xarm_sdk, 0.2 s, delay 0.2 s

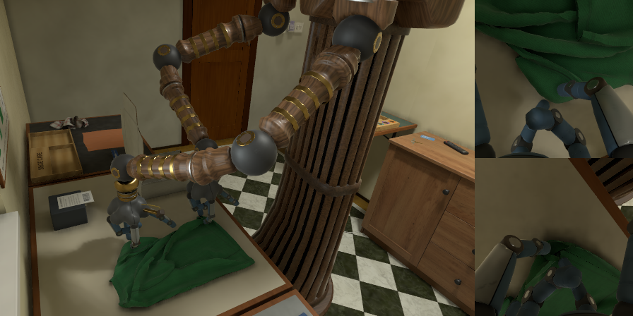R 439 51 795, 0 0 -100, -14 99 0, 27, tips 0 -21 176, 146 0 157, 0 25 179, 26 0 113. L 708 109 795, 0 0 -100, -14 99 0, 27, tips 0 21 176, 146 0 157, 0 -25 179, 26 0 113. Base. Camera 759 968 1568, -38 -80 -47, -92 38 9
right.set_servo_cartesian([438.9, 51.2, 795.0, 180.0, -0.1, -172.0])
right.set_gripper_position(115)
right.move_thumb(0.0, -21.2, 176.2)
right.move_index(146.3, 0.0, 157.3)
right.move_middle(0.3, 25.0, 179.4)
right.move_ring(25.8, 0.0, 113.4)
left.set_servo_cartesian([708.0, 109.5, 795.5, -179.9, -0.1, -172.1])
left.set_gripper_position(115)
left.move_thumb(0.0, 21.2, 176.1)
left.move_index(145.5, 0.0, 157.4)
left.move_middle(0.0, -25.0, 178.8)
left.move_ring(25.8, 0.0, 113.5)
base.move(0.0, 0.0, 0.0)

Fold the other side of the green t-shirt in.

right.set_servo_cartesian([439.5, 50.5, 789.0, 180.0, -0.1, -172.0])
right.move_thumb(0.0, -21.0, 176.4)
right.move_index(145.5, 0.0, 157.9)
right.move_middle(0.3, 24.5, 179.5)
right.move_ring(25.4, 0.0, 112.8)
left.set_servo_cartesian([708.2, 109.6, 791.3, -179.9, -0.1, -172.2])
left.set_gripper_position(117)
left.move_thumb(0.0, 21.3, 176.1)
left.move_index(145.4, 0.0, 157.5)
left.move_middle(0.0, -24.3, 178.8)
left.move_ring(25.5, 0.0, 112.9)
base.move(-0.1, -0.1, 0.0)
